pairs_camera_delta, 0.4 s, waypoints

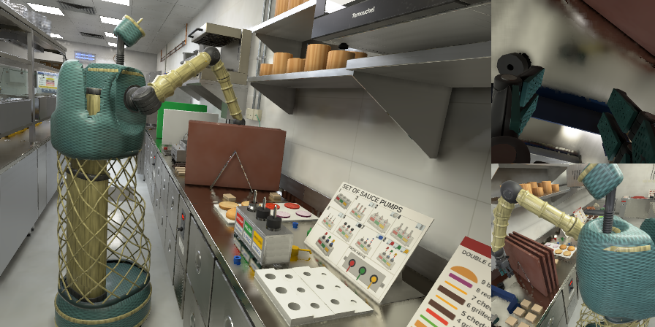R -71 -59 2252, -12 98 18, -92 -4 -38, 74. Base. Camera 544, 11 -98 -19

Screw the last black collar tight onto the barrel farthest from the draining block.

position x=+91 y=+101 z=+92 rotation rx=+0.2 ry=+0.1 rz=-0.4 | base forward=+0 left=+0 turn_left=+0.0
